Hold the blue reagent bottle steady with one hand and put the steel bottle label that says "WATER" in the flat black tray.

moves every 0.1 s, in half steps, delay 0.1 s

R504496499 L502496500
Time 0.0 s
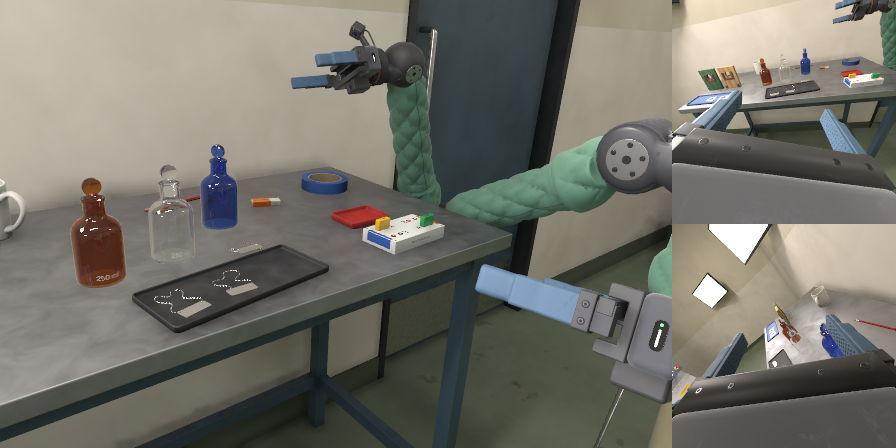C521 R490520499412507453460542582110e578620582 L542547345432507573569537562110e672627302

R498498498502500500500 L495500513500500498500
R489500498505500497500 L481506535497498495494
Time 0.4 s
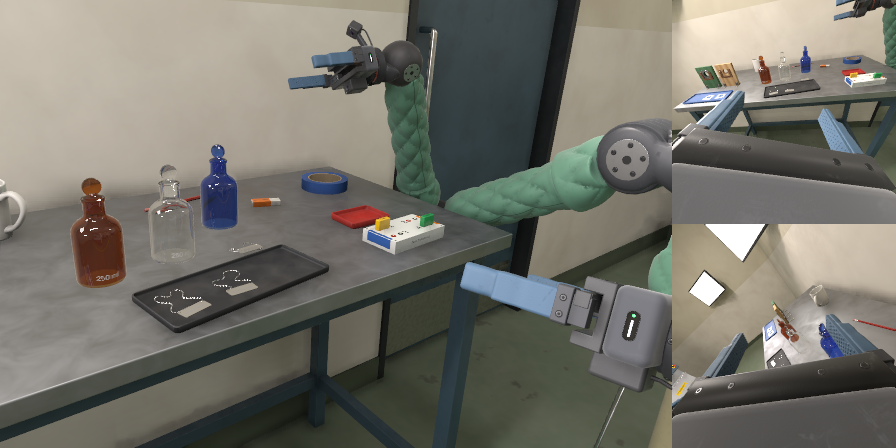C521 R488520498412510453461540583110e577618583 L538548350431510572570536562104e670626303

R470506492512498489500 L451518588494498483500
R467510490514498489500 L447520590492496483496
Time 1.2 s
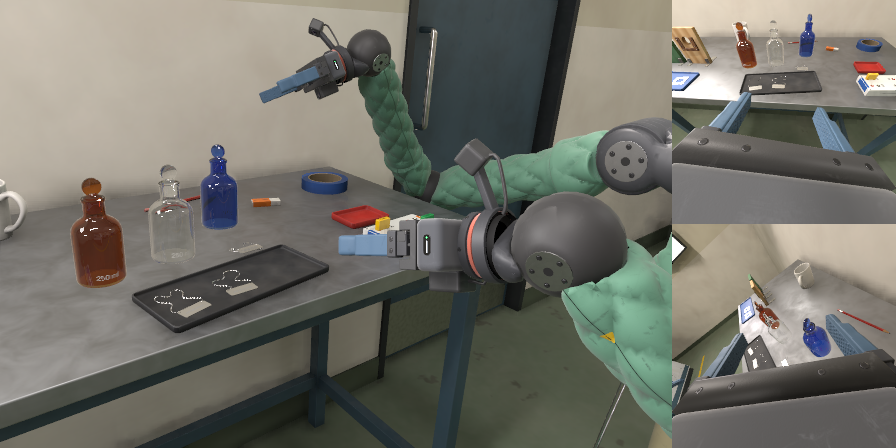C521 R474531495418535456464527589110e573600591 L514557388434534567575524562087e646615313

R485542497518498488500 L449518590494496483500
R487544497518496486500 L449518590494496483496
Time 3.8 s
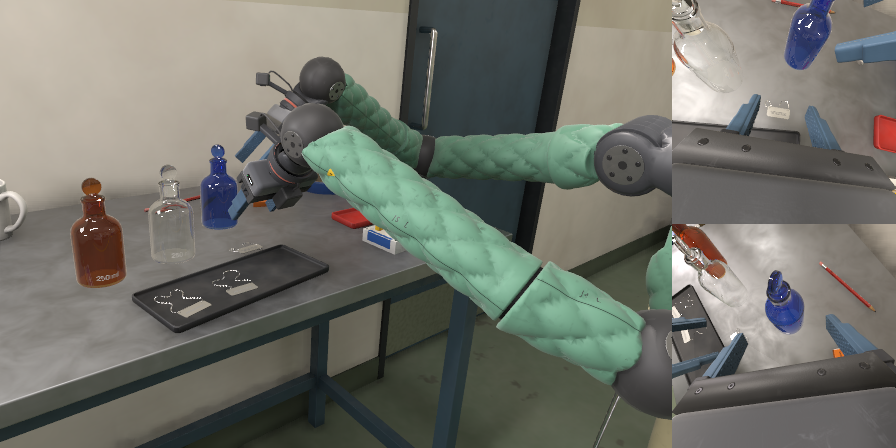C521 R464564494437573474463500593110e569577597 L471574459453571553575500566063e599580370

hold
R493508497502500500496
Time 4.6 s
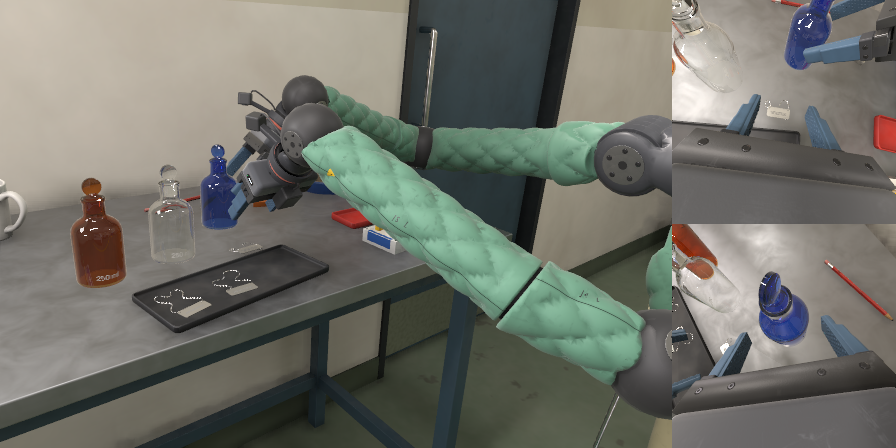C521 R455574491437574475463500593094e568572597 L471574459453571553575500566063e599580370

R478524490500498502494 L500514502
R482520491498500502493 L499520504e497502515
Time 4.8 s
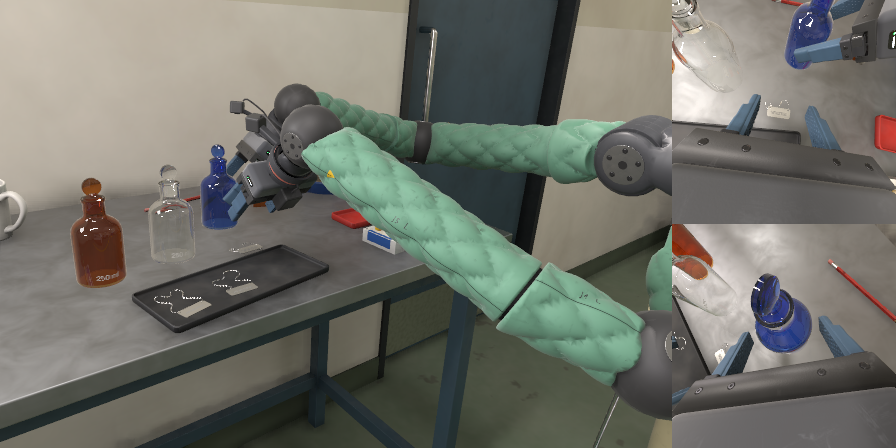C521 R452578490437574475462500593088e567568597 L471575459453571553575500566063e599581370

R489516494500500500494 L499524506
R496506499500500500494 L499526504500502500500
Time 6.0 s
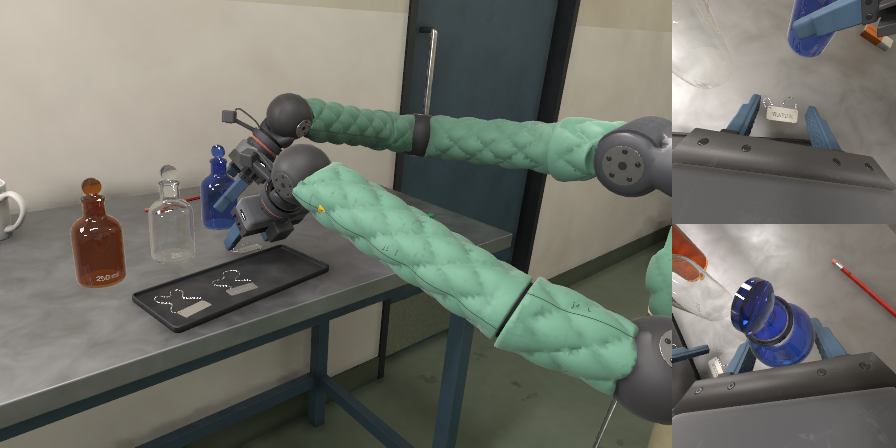C521 R449581489437574475463500593069e565563596 L469589462455571554576500564063e599582370

hold
L504498499
L504502499
L504504499
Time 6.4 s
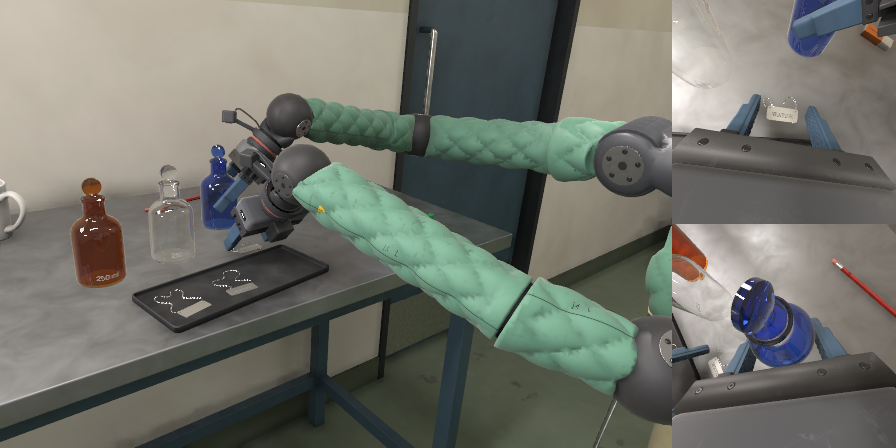C521 R449581489437574475463500593069e565563596 L469589462455571554576500564063e599583370

L504506499
L502506500
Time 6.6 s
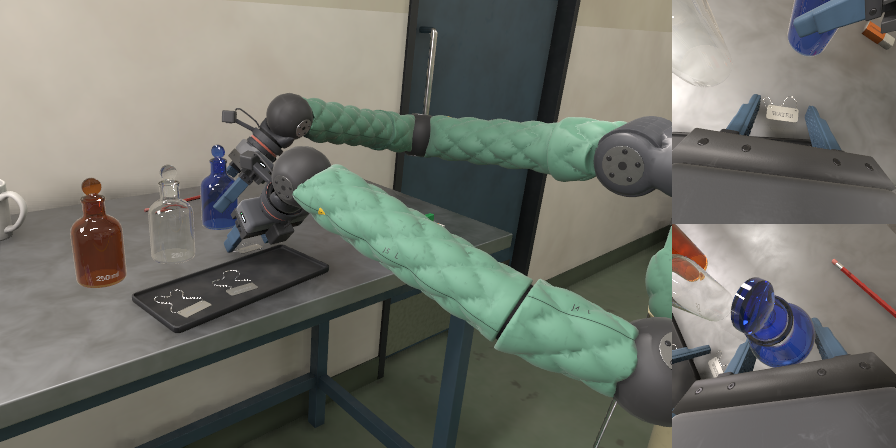C521 R449581489437574475463500593069e565563596 L469590462455571554576500564063e600583370

L502504500
R504496501 L504496499
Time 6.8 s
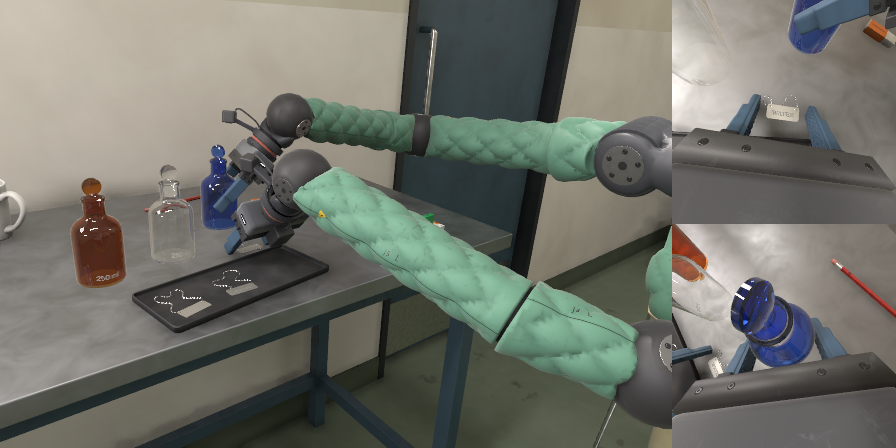C521 R449581489437574475463500593069e565563596 L469590461455571554576500564063e600584370

hold
hold
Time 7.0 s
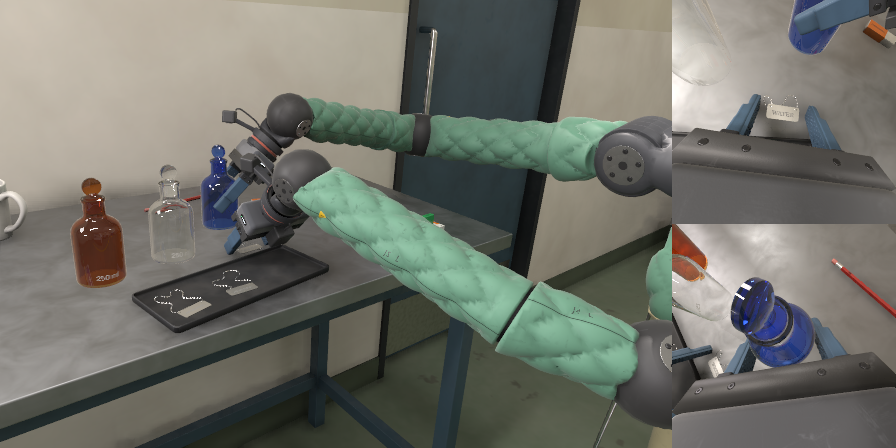C521 R449581489437574475463500593069e565563596 L469590461455571554576500564063e600584370

L502496500
hold
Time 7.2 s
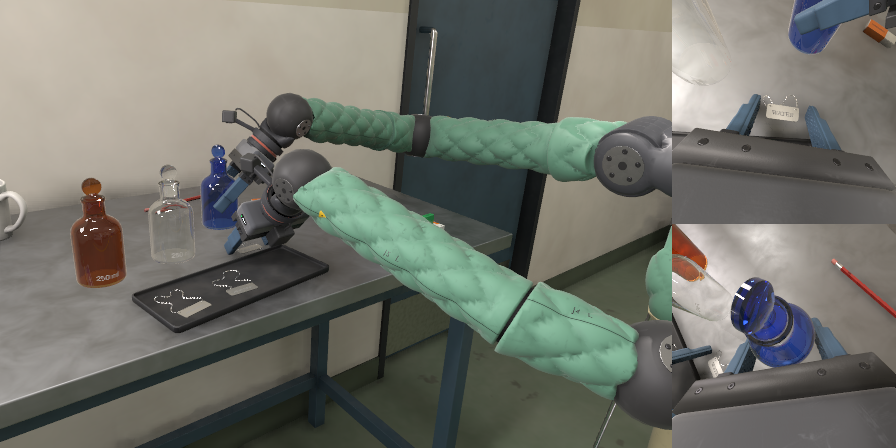C521 R449581489437574475463500593069e565563596 L469590461455571554576500565063e600584370

hold
L502498502
L502500502500500502496
hold
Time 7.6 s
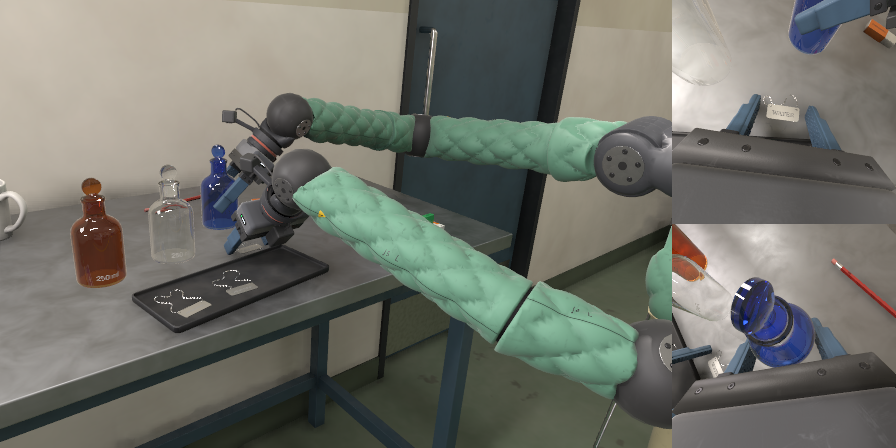C521 R449581489437574475463500593069e565563596 L469590461455571554576500564063e600584370

L502500500500500500496
L502500500500500500496
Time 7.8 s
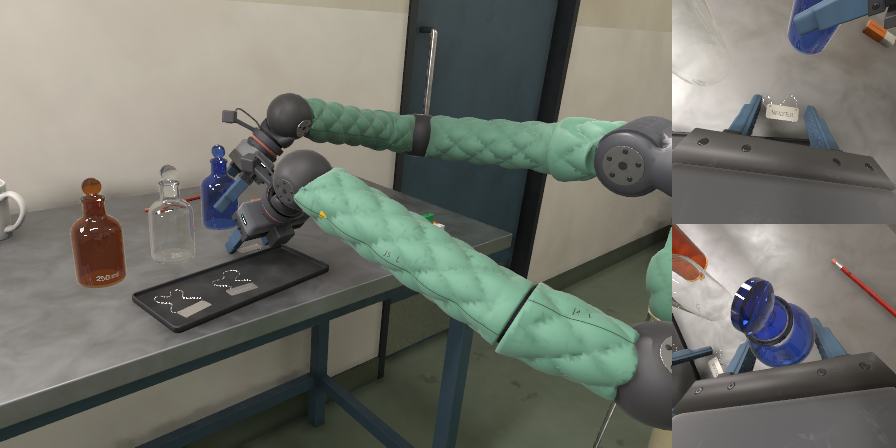C521 R449581489437574475463500593069e565563596 L469590462454571554577500564059e600584370

L502500500
L502500500500500500496
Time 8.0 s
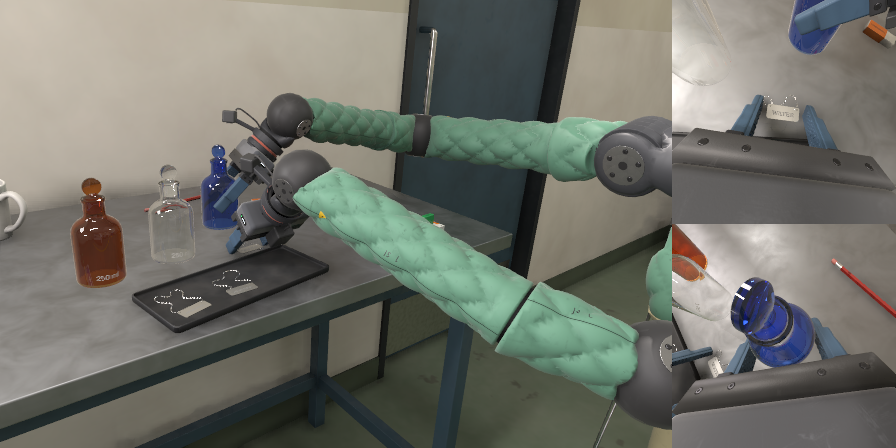C521 R449581489437574475463500593069e565563596 L469590462454571554577500564055e600584370

hold
L502500500500500500496
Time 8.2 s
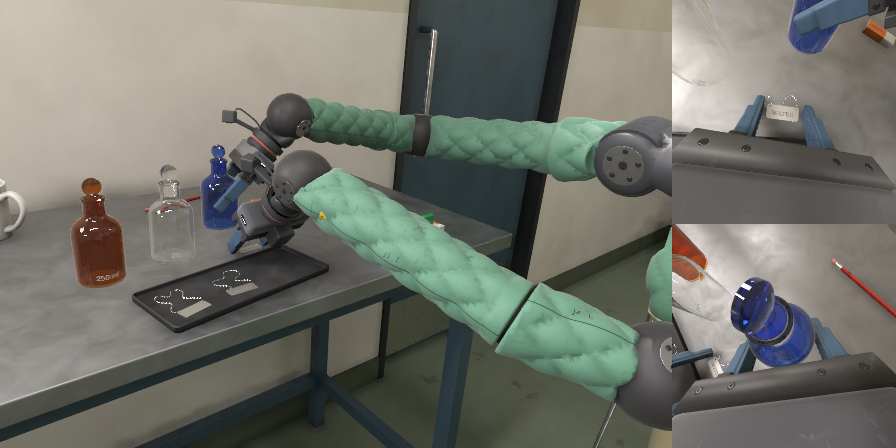C521 R449581489437574475463500593069e565563596 L469590462454571554577500564052e600584370

hold
L502500502498500500496
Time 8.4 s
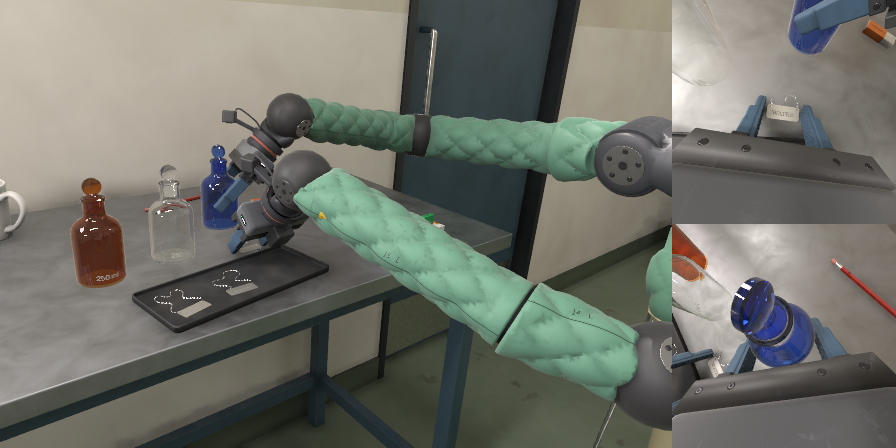C521 R449581489437574475463500593069e565563596 L469590461454570554577500564049e600584370

hold
L502500500500500500496
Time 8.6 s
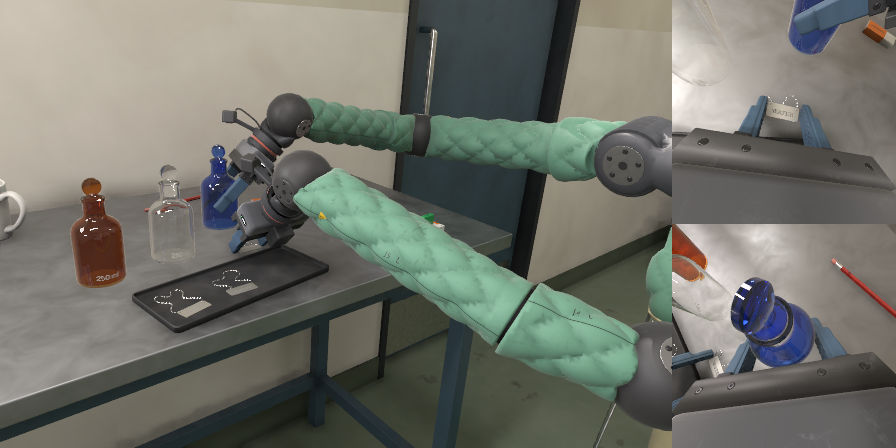C521 R449581489437574475463500593069e565563596 L469590462454571554577500564045e600584370

hold
L502500500500500500496
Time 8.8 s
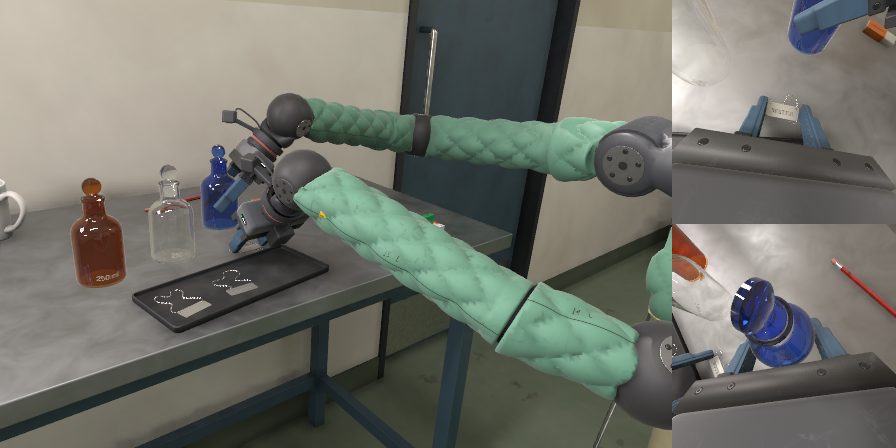C521 R449581489437574475463500593069e565563596 L469590462454571554577500564045e600584371

L502500500500500500505
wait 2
L504482497
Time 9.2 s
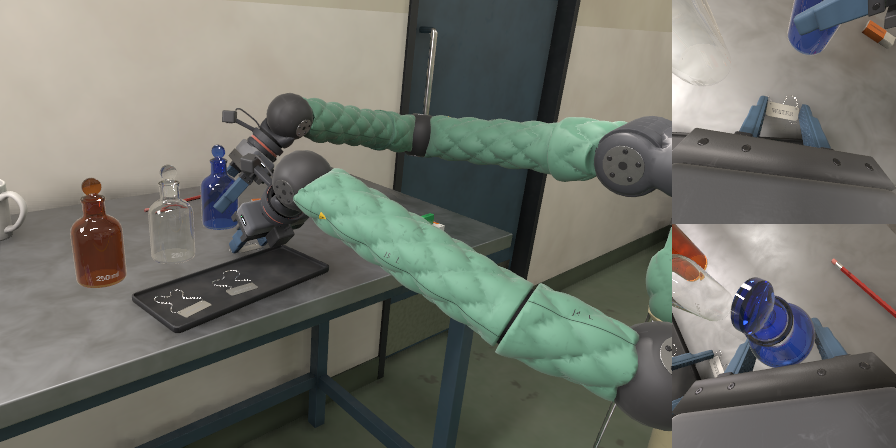C521 R449581489437574475463500593069e565563596 L469590462454570554577500564044e600584370

L507460494
R504496501 L509438492
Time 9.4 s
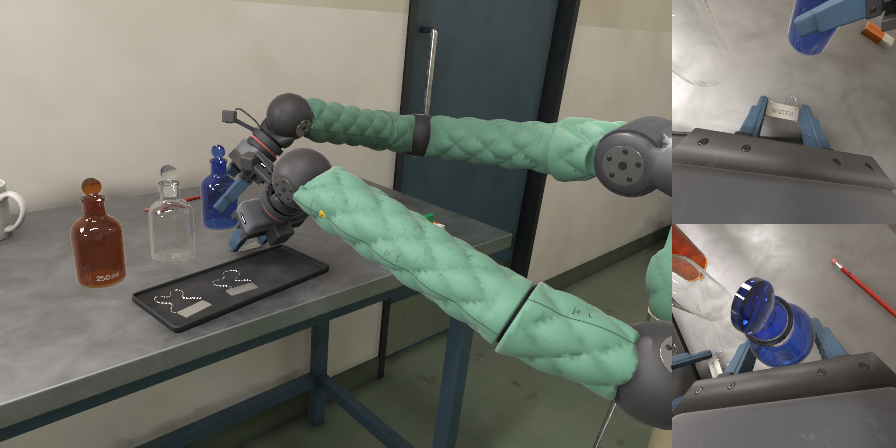C521 R449581489437574475463500593069e565563596 L469588461454571554577500564044e600584370

L510428490
L510428490e491460504
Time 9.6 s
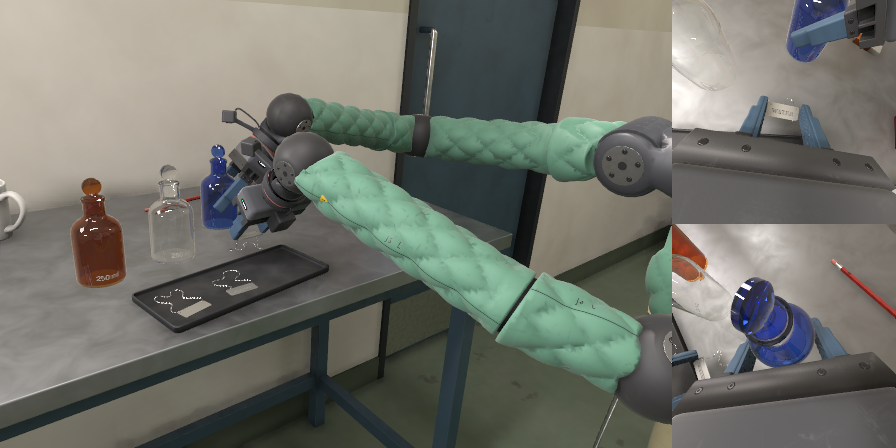C521 R449581489437574475463500593069e565563596 L469582460454571554577500564044e599581370

L510432490e489458504
L508442490
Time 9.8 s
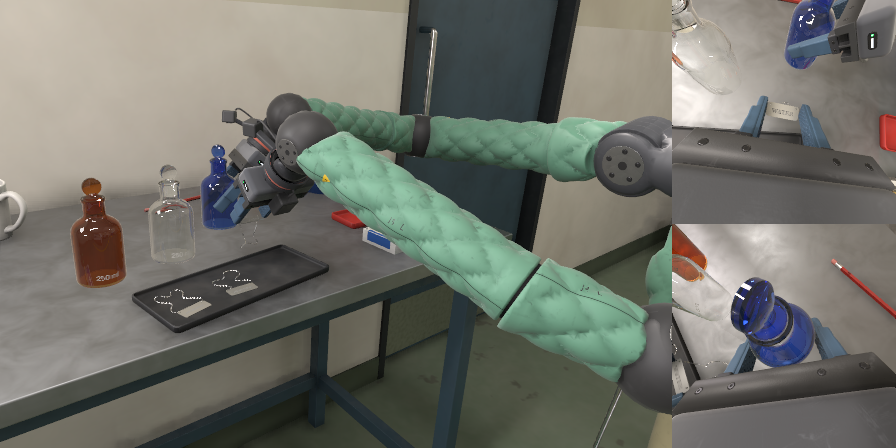C521 R449581489437574475463500593069e565563596 L470575459454571554577500564044e599577368

L507452493
L505472497
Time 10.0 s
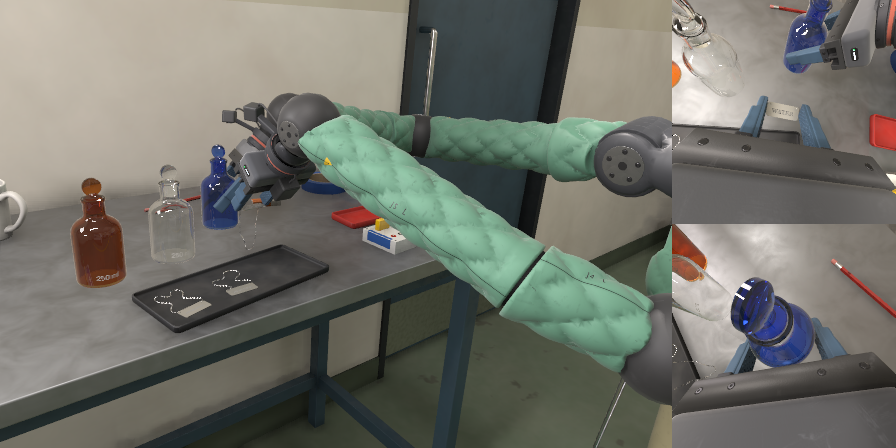C521 R449581489437574475463500593069e565564596 L471569458454571554577500564044e598574367

hold
L504496499
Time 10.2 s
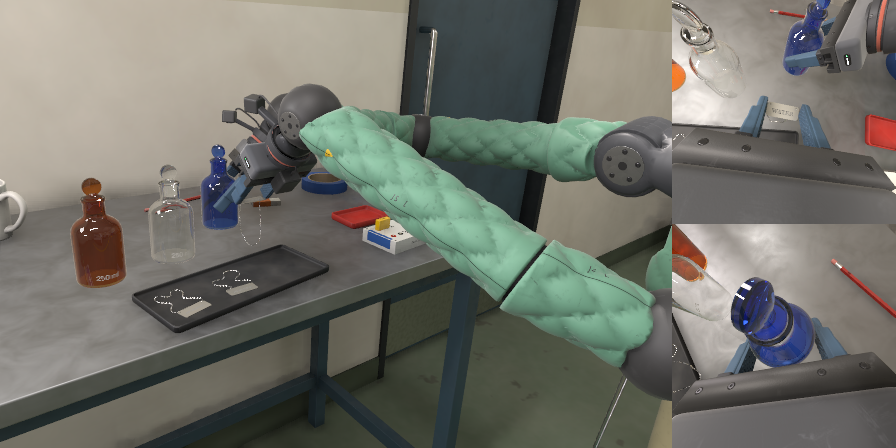C521 R449581489437574475463500593069e565563596 L471567458454571554577500564044e598572367

hold
hold
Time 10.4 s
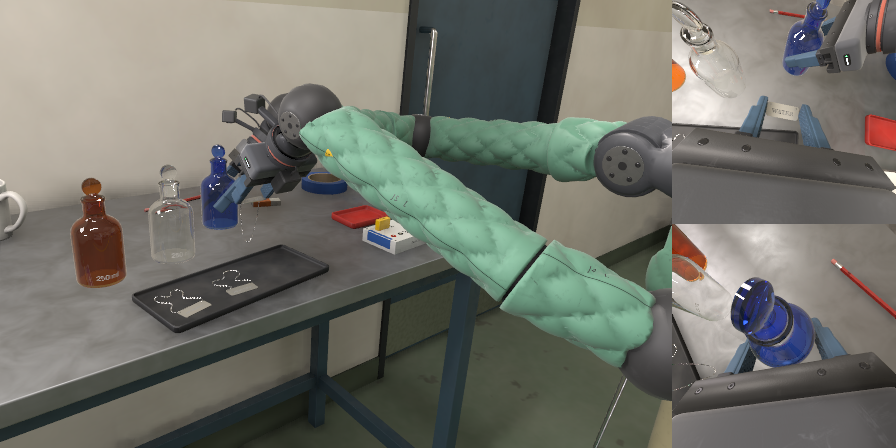C521 R449581489437574475463500593069e565563596 L471567458454571554577500564044e598572367

hold
hold
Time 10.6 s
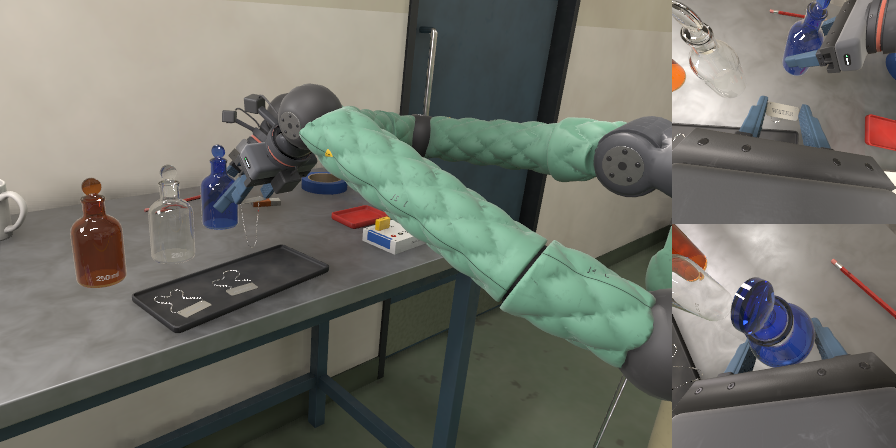C521 R449581489437574475463500593069e565563596 L471567458454571554577500564044e598572367

hold
hold
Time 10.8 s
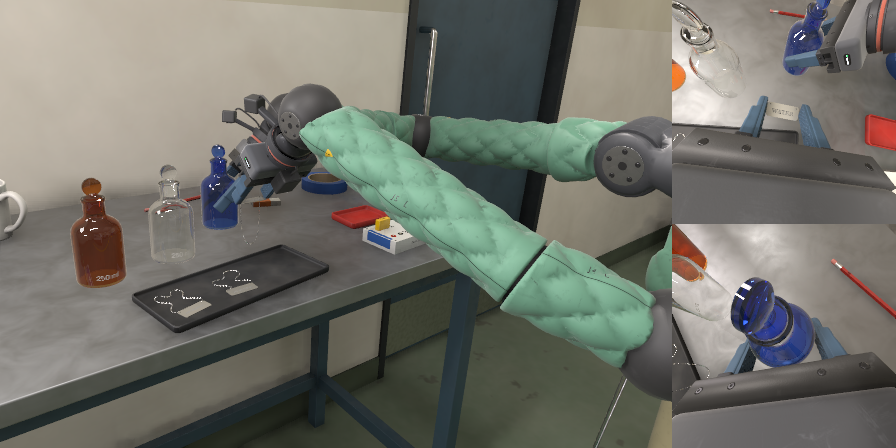C521 R449581489437574475463500593069e565564596 L471567458454571554577500564044e598572367

hold
hold
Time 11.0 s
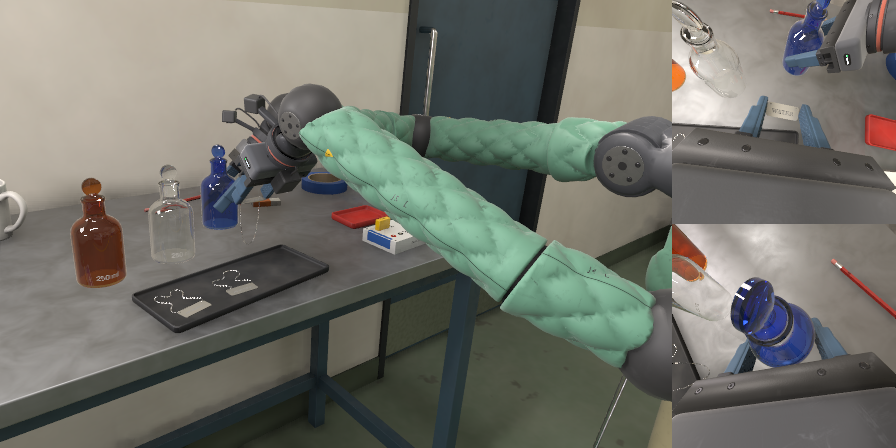C521 R449581489437574475463500593069e565563596 L471567458454571554577500564044e598572367

hold
hold
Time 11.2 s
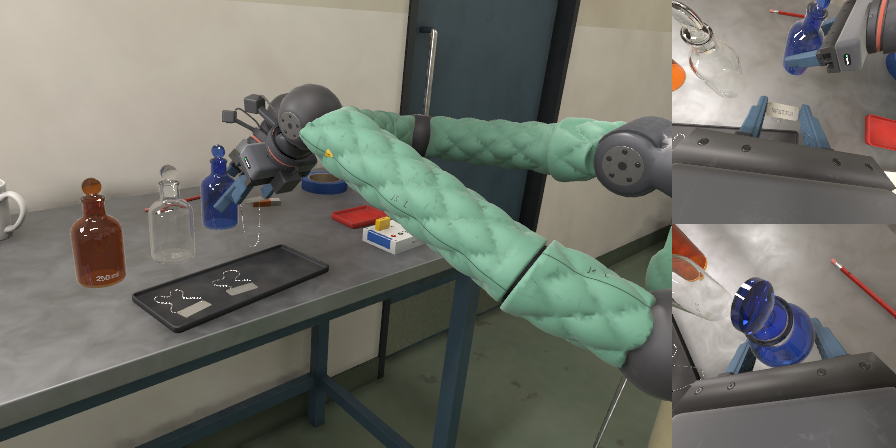C521 R449581489437574475463500593069e565563596 L471567458454571554577500564044e598572367

hold
hold
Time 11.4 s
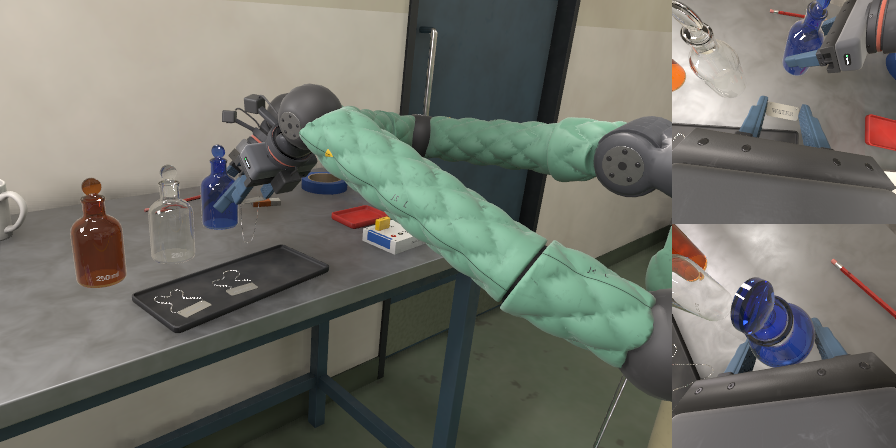C521 R449581489437574475463500593069e565563596 L471567458454571554577500564044e598572367

hold
hold
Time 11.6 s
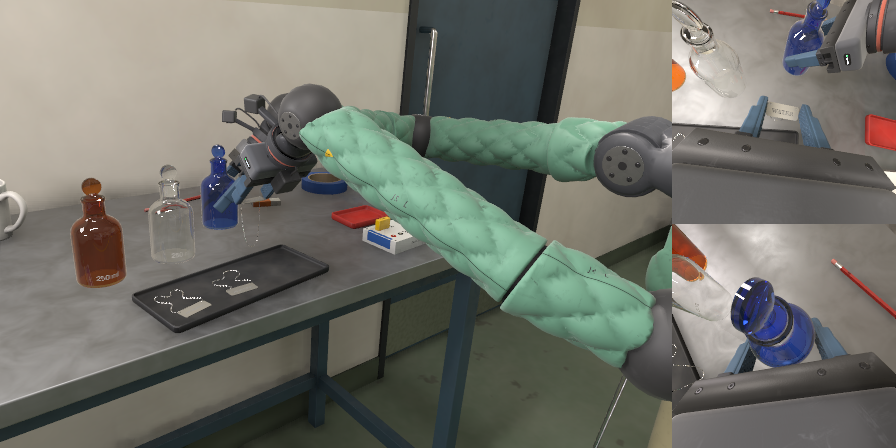C521 R449581489437574475463500593069e565563596 L471567458454571554577500564044e598572367

hold
hold
